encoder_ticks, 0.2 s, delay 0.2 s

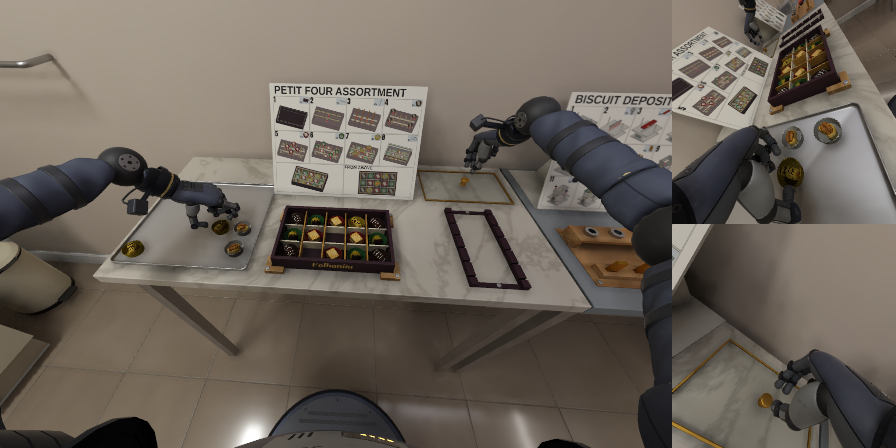R joints 84 42 -78 54 72 -58 16, 741 -377 77, 1 0 -100, 100 -3 1, 14, tips 15 32 124, 24 62 125, 7 61 125, -10 40 66, -21 39 59. L joints 91 69 -100 92 119 -54 -53, 530 323 26, 0 0 -100, -44 90 0, 29, tips 16 -17 107, 16 -77 107, 6 -44 74, -10 -40 66, -22 -39 59. Torso joints 624. Base. Head 2 48. Camera 129 3 484, 67 3 -74, 4 -100 0
3007,2526,1158,2665,2873,1392,2226,14,15,32,124,24,62,125,7,61,125,-10,40,66,-21,39,59,3078,2831,911,3094,3400,1429,1449,29,16,-17,107,16,-77,107,6,-44,74,-10,-40,66,-22,-39,59,624,0,0,2048,2074,2593

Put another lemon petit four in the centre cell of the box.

3007,2526,1158,2665,2873,1392,2226,14,15,32,124,24,62,126,7,61,125,-10,40,66,-21,39,59,3057,2828,909,3093,3398,1449,1441,28,16,-17,107,16,-77,107,6,-44,74,-10,-40,65,-21,-38,59,624,0,0,2048,2073,2594
